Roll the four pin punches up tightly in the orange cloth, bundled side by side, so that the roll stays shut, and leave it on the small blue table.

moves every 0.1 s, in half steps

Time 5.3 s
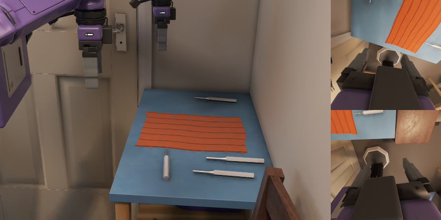C524 R460580471501600500508500400094e409549407 L497589578500600500509500400094e417525601

hold
B500500495
B500500482
L500500498 B500500465
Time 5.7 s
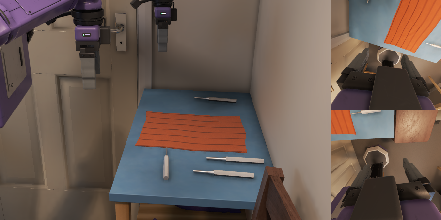C524 R458580468501600500505500400094e407549407 L499589574500600500506500400094e418525600

R498500496 B500500449
L500498494 B500500437
R498500496 B500500431
R498500498 L500500498 B500500430
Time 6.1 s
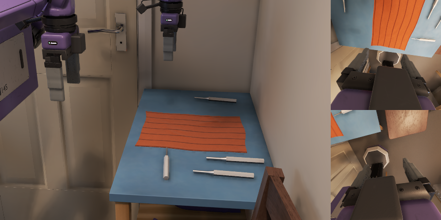C524 R446581450501600500486500401094e386549400 L505589547500600500487500401094e430525588

B500500435
L500500500 B500500444
B500500458
L499500502 B500500475
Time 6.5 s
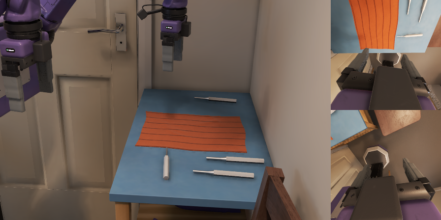C524 R433581438501600500472500404094e365549397 L506589525500600500473500404094e439525576

R503498503 L499500504 B502500494
R504498505 L501500508 B512500512
B527501529
B542502544
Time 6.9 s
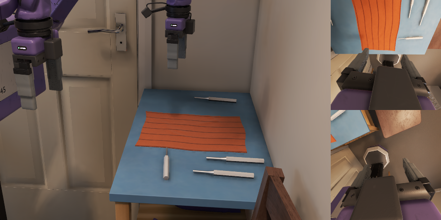C524 R443580440502600500476500403094e372549396 L512588531501600500477500403094e443525576

R515506500 B552503554
L509506502 B558503558
R503500504 B558503557
L497498505 B552502552
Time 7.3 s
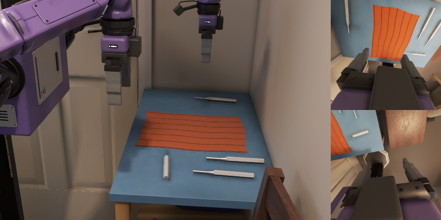C524 R481581451500600500493500400094e416549396 L534589551500600500494500400094e456525585

B542502543
B528501529
L494496498 B512500513
R490496496 L492494494
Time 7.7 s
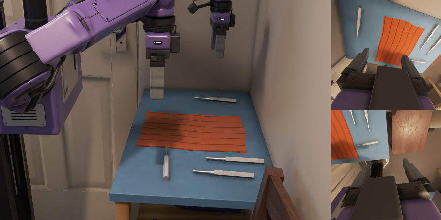C524 R497581457500600500500500400094e440549398 L542590562499600500501500400094e463525590

hold
L496496496
hold
hold
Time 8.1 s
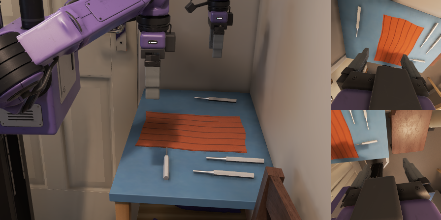C524 R495580457501600500500500400094e439549398 L541589561500600500501500400094e462525590

hold
hold
hold
hold
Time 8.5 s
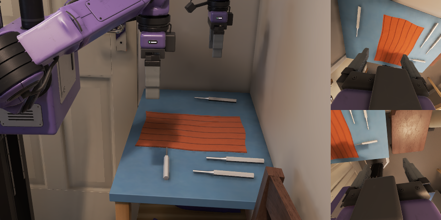C524 R495580457501600500500500400094e439549398 L541589561500600500501500400094e463525590

hold
R526520509500502500460 L509520526500504500460
R551542519500504500460 L515540552500506500460
R579566530500504500460 L526564579500510500464
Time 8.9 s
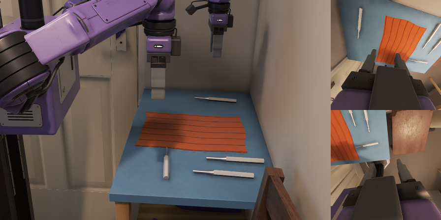C524 R499584458500600500498500400053e442549399 L542592565500600500499500400049e463526591

R595578537500506500483 L535578595500510500500
R603586539500506500500e581510540 L537584603500512500500
R605588539500506500500e583516544 L535584603500512500500
R605588537500506498500e585522550 L533582603500514500500
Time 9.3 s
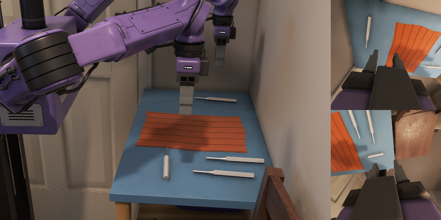C524 R515597464499600500495500400045e454549405 L548605581500600499492499400044e467531599

R605588539500506498500e583526554 L535582603502514500500
R605588539500508498500 L535584605502514500500
R605588541 L533586601502512500500
R605588539502508498500 L526592579
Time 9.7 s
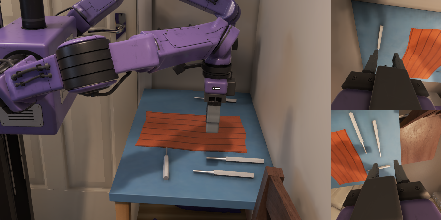C524 R532611470499600499491499400045e467553415 L553619597499600500485500401044e473540606

R601588537502506498500 L517596554500506498500
R581596530502506498500e560550558 L509586528
R559600520e545554541 L502568512
R532590511500502498500e529548521 L500542504
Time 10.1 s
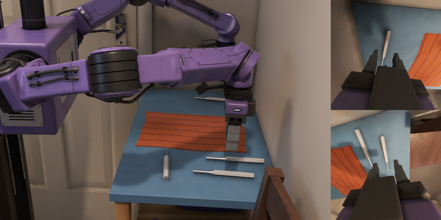C524 R545627475499600500488500401045e478560425 L555632603500600500483500402044e476548608

R514570506
R504542502
hold
hold
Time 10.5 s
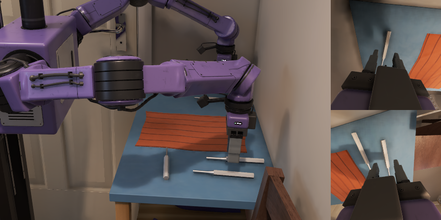C524 R546633475500600500488500401045e480564426 L555634603500600500483500402044e477549608

R500502500
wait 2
R500524498
R502550498500502500500
R502568498
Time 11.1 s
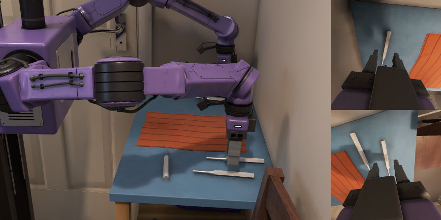C524 R546637475500600500488500401045e480566426 L555634603500600500483500402044e477548608

R502572498e508532504
R500560498e506532500
R498546498
R500528500
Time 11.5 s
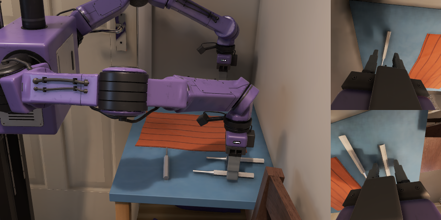C524 R546647475500600500488500401045e481570427 L555634603500600500483500402044e477548608

hold
hold
hold
R498502500500500500460
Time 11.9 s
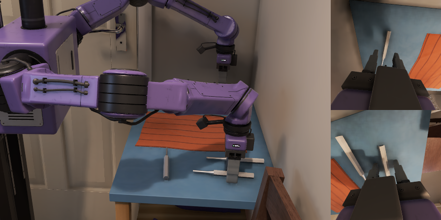C524 R546648475500600500487500401044e481571427 L555634603500600500483500402044e477548608

R498502500500500500460
R498502500500500500460
R500502500
R500496500 L500504500
R500470500 L498524502
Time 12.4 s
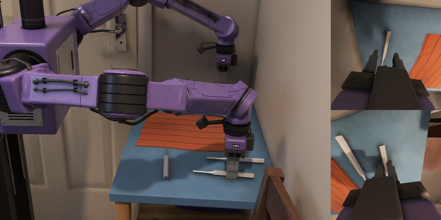C524 R546648475500600500487500401014e481571427 L555634603500600500483500402044e477549608

R498440506500496500500 L498548506e508524508
R485428534500478500500 L496564506e512532508
R466440569500456500500 L498564506500502500500
R451464601500436500500e511488528 L498556504
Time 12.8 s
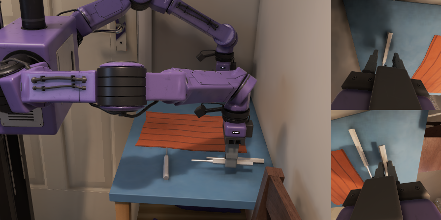C524 R544640479500600500497500400014e481567427 L555642603500600500483500402044e478553609

R441482620500424500500e517498538 L500544502
R437494628500418500500e523506549 L500528500
R436498632500416500500e523508555
R436498634500416500500e526510567
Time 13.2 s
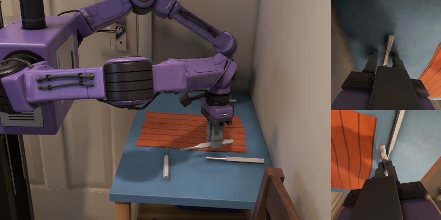C524 R535637499500600499539499408014e484567434 L555648603500600500482500402044e480556609

R436498634502416502500e524512571
R436498634502416502500e522514577
R436500632502416500500e520516583
R436500632502416500500e516516590
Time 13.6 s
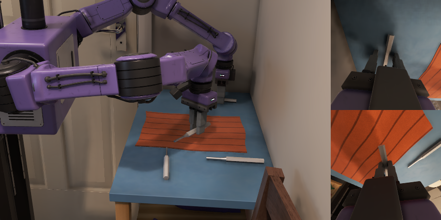C524 R525637520500600500577500436014e488569446 L555648603500600500482500402044e480556609

R436500632502416500500e513520594
R437504626502418500500e509524596
R443512616500426500500e502530590
R458534581500448500500
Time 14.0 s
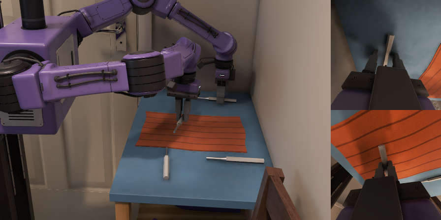C524 R516638538500600500596500472014e489572462 L555648603500600500482500402044e480556609

R475550547500470500500
R490556518
R498548504
hold
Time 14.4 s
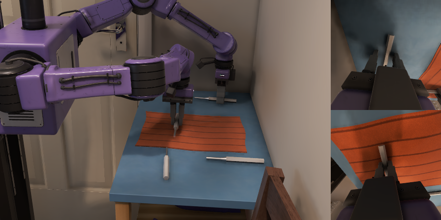C524 R512646547500600499599500490014e489577467 L555648603500600500482500402044e480556609

R500514500
hold
hold
hold
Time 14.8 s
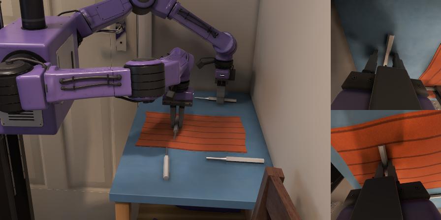C524 R512648547500600500599500490014e489578468 L555648603500600500482500402044e480556609

R500500498502500500530
hold
hold
hold
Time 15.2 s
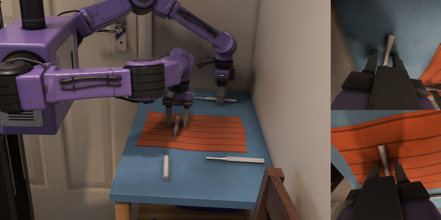C524 R512648547500600500599500490044e489578467 L555648603500600500482500402044e480556609

R498496500
R500472500e500490498
R500446498e500478496
R497424480e499460476
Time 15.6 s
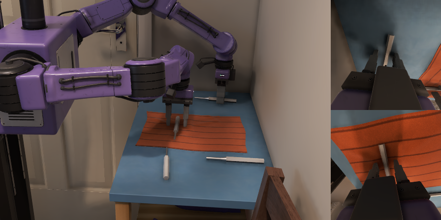C524 R512645547500600500599500490044e489577466 L555648603500600500482500402044e480556609

R493418456500498500500e499454452
R488436418498496500500e496456416
R485460388498494500500e491472386
R480480368500494500500e484486368
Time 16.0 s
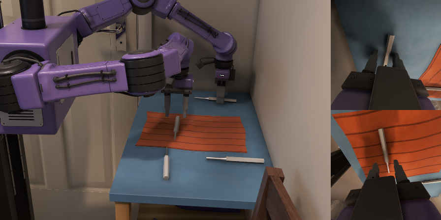C524 R511634537500600500600500491044e489570456 L555648604500600500482500402044e480556609

R480490358500494500500e474492361
R478492357500494500500e464496363
R478494357498494502500e454500367
R478494357498494502500e444504371
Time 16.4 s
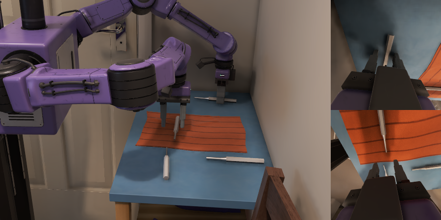C524 R507632514501600501600499495044e484570433 L555648603500600500482500402044e480556609

R478494357498494502500e435508376
R478496361498494502500e427512382
R480498370498494502500
R485510402
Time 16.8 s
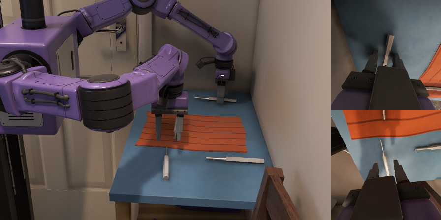C524 R504631492500600501600500498044e473571414 L555648603500600500482500402044e480556609

R490522438
R495524470
R498516488
hold
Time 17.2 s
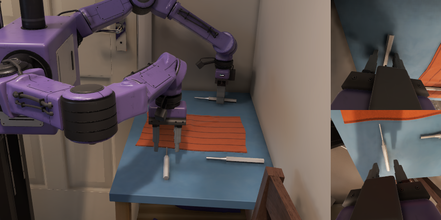C524 R503634484500600500600500499044e468573408 L555648603500600500482500402044e480556609

hold
hold
R502522500
R504546498
R502562498500502500500
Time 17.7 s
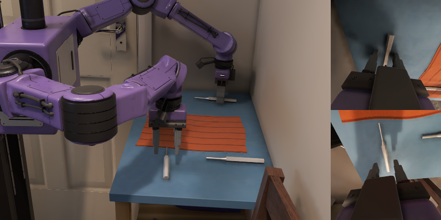C524 R503637484500600500600500499044e468574408 L555648603500600500482500402044e480556609

R502564498e502532498
R500554500e504532502
R500542500
R500524500
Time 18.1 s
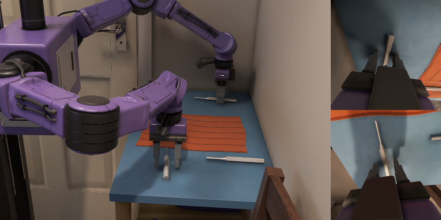C524 R504646484500600500600500498044e469579408 L555648603500600500482500402044e480556609

hold
hold
hold
hold
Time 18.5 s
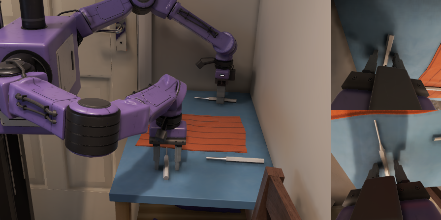C524 R504648484500600500600500498044e469580408 L555648603500600500482500402044e480556609

R500500500500500500460
R500500500500500500460
R500500500500500500476
hold
R498484502
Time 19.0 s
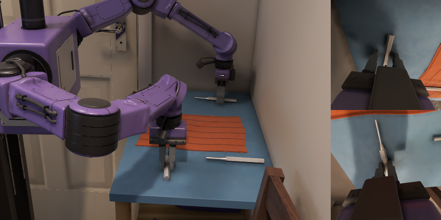C524 R504648484500600500600500498014e469580408 L555648603500600500482500402044e480556609

R498456502
R501436520
R499438552500502500500e529466535
R498454588500504500500e552474565
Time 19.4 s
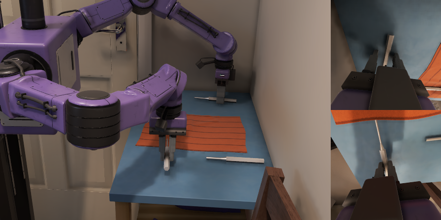C524 R504640486500600500600500498014e470576410 L555648603500600500482500402044e480556609

R499476616500506500500e567478592
R500488632500506500500e569482606
R500496640500506498500e565488616
R498498642502506498500e557494624
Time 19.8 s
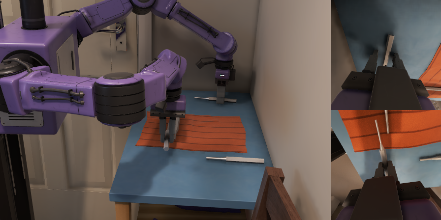C524 R504637506500600499600500495014e481572426 L555648603500600500482500402044e480556609

R498500642502506498500e547496627
R498504638502506500500e537498629
R500510630502506500500e527504621
R499524604e519516602
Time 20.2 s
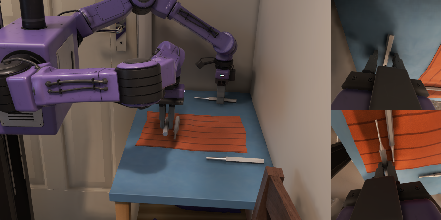C524 R503638525500600499600500492014e488572447 L555648603500600500482500402044e480556609

R498542566e510524562
R499552532502502498500e505530530
R500550510e502528510
R502536502e502524502
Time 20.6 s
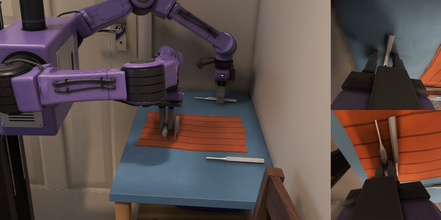C524 R503645536500600500600500490014e489576455 L555648603500600500482500402044e480556609

R500520500
hold
hold
hold
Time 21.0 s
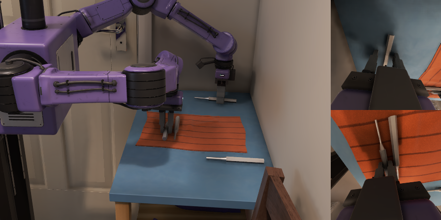C524 R503648536500600500599500490014e490578455 L555648603500600500482500402044e480556609

hold
R500500500500500500510 L498498500500500500460
R500500500500500500506 L498498500500500500460
L500500500500500500477
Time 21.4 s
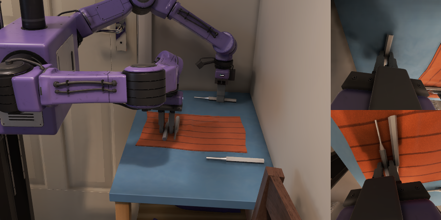C524 R503648536500600500599500490020e490578455 L554648603500600500482500402014e480556609

L500500500
R500484498 L500482500
R500458500 L500452498
R508432492500508500500 L490434482500484500500
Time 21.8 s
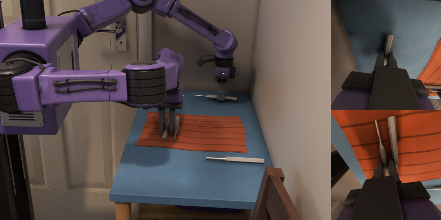C524 R504644536500600500599500490020e489576455 L555645603500600500482500402014e479554609

R521416479500522500500e494450482 L471436451500460500500
R547426457500544500500e491454468 L450456419500434500500
R574450432500568500500e489464454 L435476394500414500500
R594476415500588502500e489476450 L427490382500404502500
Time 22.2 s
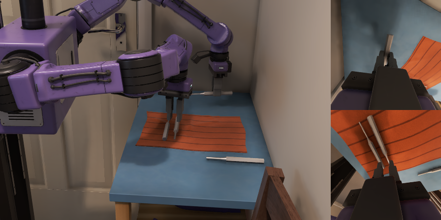C524 R511634529501600500594500465020e488569450 L547638591501600500518500402014e475543604

R605488405500598502500e489482452 L425496378500400502500
R607492403500600500500e489482458 L423498378500398502500
R609492403498600500500e489484466 L423498378500396500500
R609494403498600500500e491488476 L423500378500396500500
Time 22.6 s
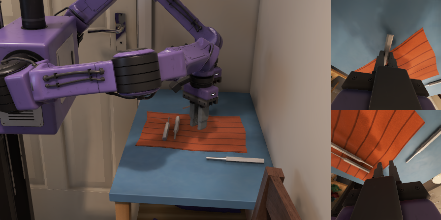C524 R529632514499600500561500421020e486566443 L535637571500600500568500426014e471533589

R609492403498602500500e494492484 L423500376500396500500
R607494405500600498500e496494490 L425502380498400500500
R604494409500596498500e500498500 L427506384498404500500
R586502424500580498500e502504506 L439522406498422500500e474494427
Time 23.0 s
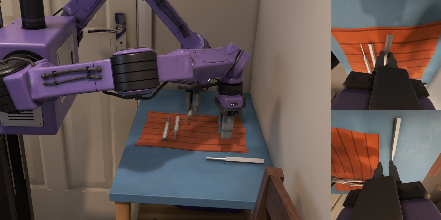C524 R546631499499600500510500401020e486565441 L523638552500600500596500473014e464527571

R559516448498554498500e504510508 L460542437500448500500e501512456
R531524473498530498500 L481554468e520524481
R514520490 L494552490e524526491
L498538498e518520496
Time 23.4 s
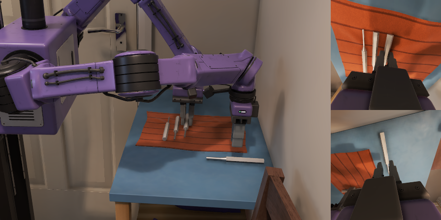C524 R552635494500600500492500400020e486567443 L520646546500600500599500489014e465529565

L498520498e510512498
L498508498500500500500e506504498
Le502502498
hold
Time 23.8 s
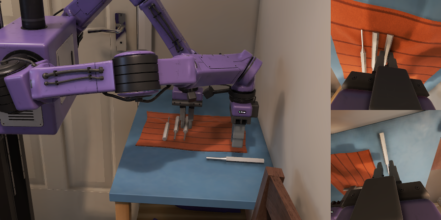C524 R552634494500600500491500400020e486567442 L519648546500600500599500489014e466531565

hold
hold
R500498500500500500524 L500500500500500500510
L500500500500500500506
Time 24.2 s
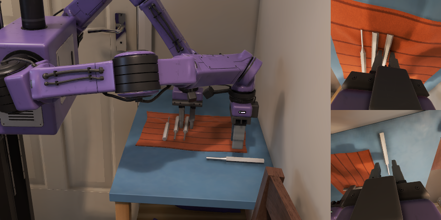C524 R552634494500600500491500400044e486567442 L519648546500600500599500489024e466531565

hold
hold
R500512500 L500486500
R500534500 L500460500
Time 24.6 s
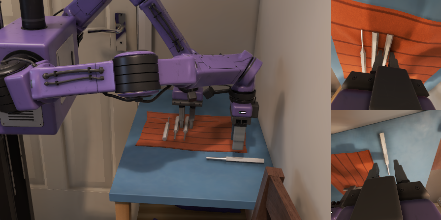C524 R552635494500600500491500400044e486567442 L519647546500600500599500489020e466531565

R502554500500502500500 L498434508
R502564500 L493420522
R500560500 L487428550
R500548500 L480454585
